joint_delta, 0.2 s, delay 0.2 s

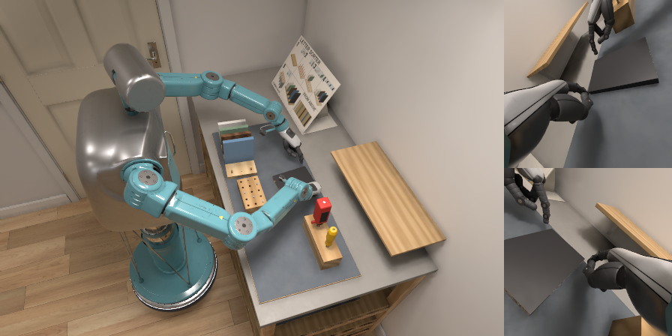R joints 70 33 -77 70 60 -43 29, 631 -172 41, -3 14 -99, 97 26 1, 0, tips 33 78 94, 29 110 121, 5 40 64. L joints 79 15 -90 51 86 -39 -12, 639 69 43, 0 1 -100, -71 71 0, 0, tips 33 -78 95, 29 -110 121, 6 -40 64. Torso joints 324. Base. Camera 207 -889 1219, 16 61 -78, 97 -26 0

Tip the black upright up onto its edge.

R496498500496496506499500t500500500i500500500m500500500 L500499500499501500499500t500500500m500501500 B500500500
